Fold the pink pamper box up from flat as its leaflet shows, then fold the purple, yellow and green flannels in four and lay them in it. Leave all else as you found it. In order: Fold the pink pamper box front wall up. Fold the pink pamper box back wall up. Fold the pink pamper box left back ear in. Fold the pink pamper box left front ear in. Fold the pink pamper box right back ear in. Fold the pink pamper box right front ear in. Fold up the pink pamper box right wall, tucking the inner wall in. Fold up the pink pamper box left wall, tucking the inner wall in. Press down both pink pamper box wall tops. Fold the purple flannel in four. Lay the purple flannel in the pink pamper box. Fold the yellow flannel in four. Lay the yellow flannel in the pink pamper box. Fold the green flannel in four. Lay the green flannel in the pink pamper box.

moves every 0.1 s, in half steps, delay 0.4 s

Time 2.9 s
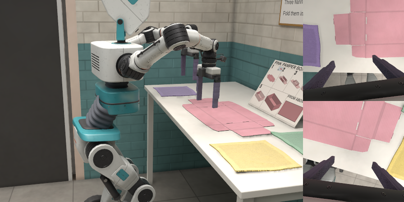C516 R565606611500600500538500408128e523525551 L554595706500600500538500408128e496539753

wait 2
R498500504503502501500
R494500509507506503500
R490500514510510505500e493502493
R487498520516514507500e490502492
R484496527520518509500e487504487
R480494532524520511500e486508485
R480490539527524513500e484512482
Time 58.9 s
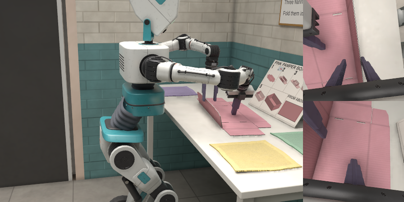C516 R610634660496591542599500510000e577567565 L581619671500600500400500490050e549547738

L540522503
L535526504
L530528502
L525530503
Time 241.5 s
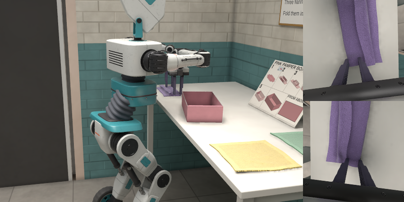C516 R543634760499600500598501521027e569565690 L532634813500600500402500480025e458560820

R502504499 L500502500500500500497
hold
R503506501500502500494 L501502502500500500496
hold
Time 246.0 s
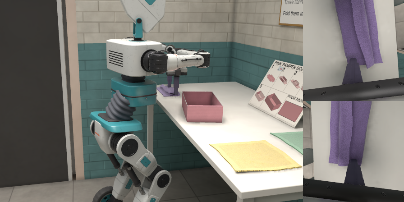C516 R541634758500600500599500513000e570565689 L534634810500600500401500487000e460559819

R503502475498518501500 L537502477500518500500
R504502476500518500500 L537500477500518500500
R504502476500518500500 L536502478500516500500
R504502476498516501500 L534502476499516498500
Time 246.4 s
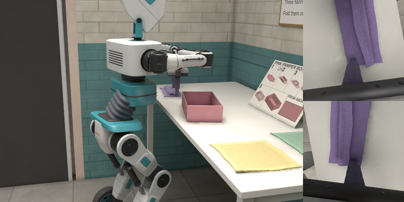C516 R542634753500600500600500500000e574565684 L542634805500600500400500500000e469560817

R505502478498516501500 L536500475501518497500
R504502481500516500500 L534502476502516499500
R504502488500510500500 L521502484500510500500
hold
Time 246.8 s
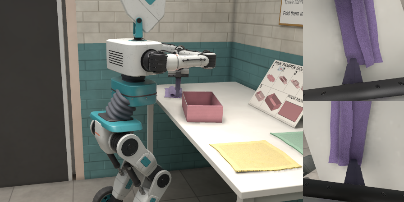C516 R543634747500600500599500486000e576566680 L550634800500600500401500514000e477560814

hold
R500502500
R500500500
R500496500 L501496502
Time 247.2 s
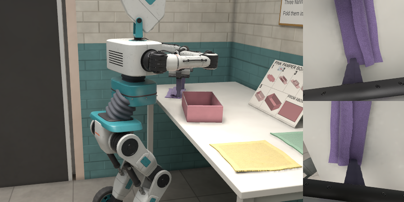C516 R544634745500600501598500478000e578566677 L555633796500600500402500522000e482560812

R500492500 L501492502
R501488502 L500488500
R499486503 L500484500
R498490501
R500496500
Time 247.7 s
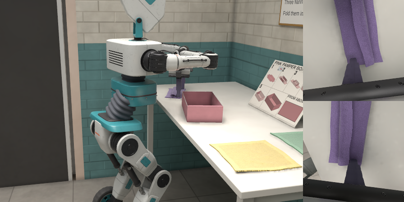C516 R543633745500600500598500478000e578566677 L555633797500600500402500522000e481560812

hold
hold
R503508505500500504500 L502508499500500504500
R506516510501500509500 L503516498503500508500
